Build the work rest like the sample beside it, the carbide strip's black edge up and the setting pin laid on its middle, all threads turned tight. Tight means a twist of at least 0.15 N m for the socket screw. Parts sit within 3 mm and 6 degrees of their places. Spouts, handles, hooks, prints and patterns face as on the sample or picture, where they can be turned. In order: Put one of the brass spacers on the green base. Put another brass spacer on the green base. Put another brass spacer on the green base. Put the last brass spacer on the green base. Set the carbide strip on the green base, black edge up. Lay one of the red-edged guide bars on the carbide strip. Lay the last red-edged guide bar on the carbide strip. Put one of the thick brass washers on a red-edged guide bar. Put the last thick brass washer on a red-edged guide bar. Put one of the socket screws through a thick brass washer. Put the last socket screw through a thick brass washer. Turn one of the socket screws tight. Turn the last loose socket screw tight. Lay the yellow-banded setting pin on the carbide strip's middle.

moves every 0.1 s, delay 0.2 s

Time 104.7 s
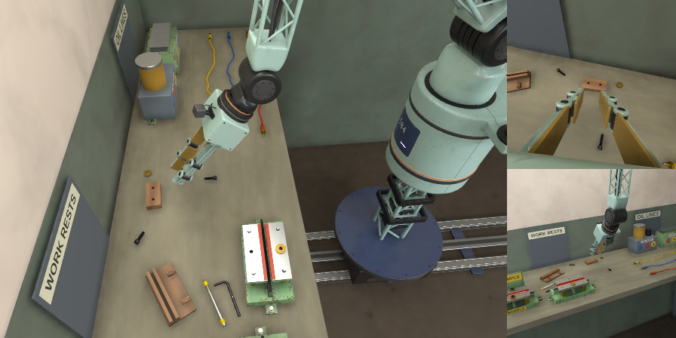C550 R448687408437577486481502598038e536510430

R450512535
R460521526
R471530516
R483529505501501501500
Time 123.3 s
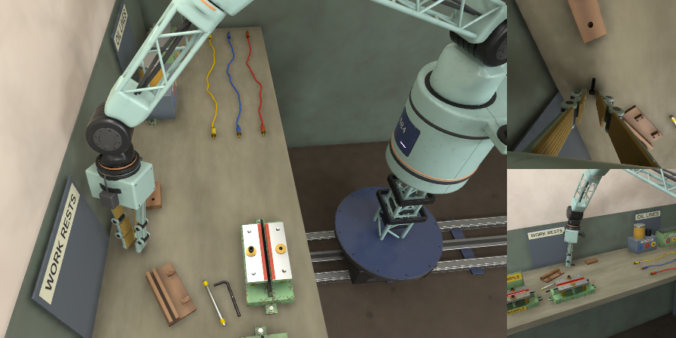C550 R425707363493597478595500468025e515548412

hold
hold
hold
hold
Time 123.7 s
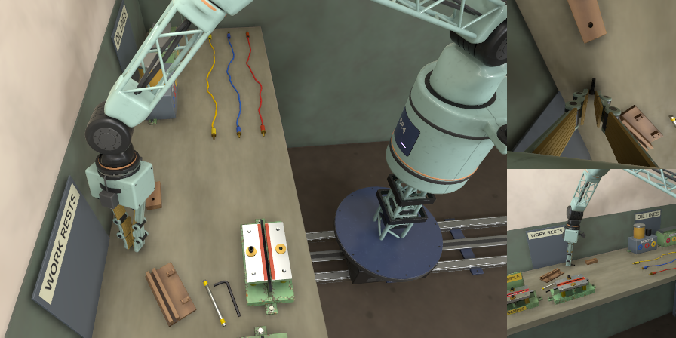C550 R425707363493597478595500468012e515548412

hold
hold
R500491500
R502480500501499500500
R510469499504490501500
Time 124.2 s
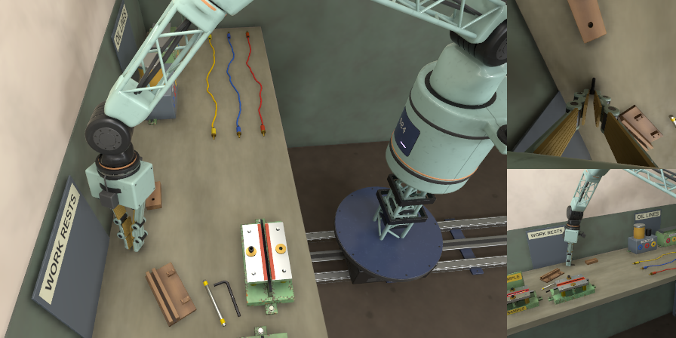C550 R425706362493597478595500468012e516547412

R519467497507481501500
R527472495510474500500
R531481495513471499500
R532490494514469498500
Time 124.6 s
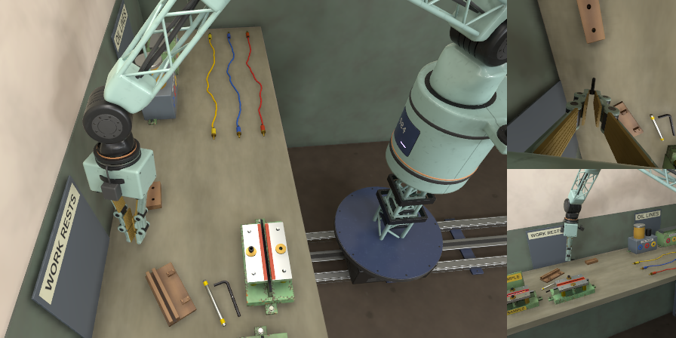C550 R432693362495599484600504492012e522536410

R531492494514469498500
R529492494514470497500
R528494494515470497500
R527495495515470496500
